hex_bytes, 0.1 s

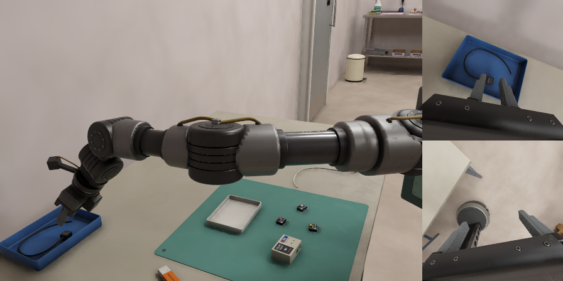R 844 323 1269, 0 100 0, 90 0 44, 110. L -371 506 783, -58 79 21, 33 0 94, 29. Base. Camera 576, -2 38 92, 100 4 0

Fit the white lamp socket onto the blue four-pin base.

8008008008008008000008428047B6800800800BB9800800800
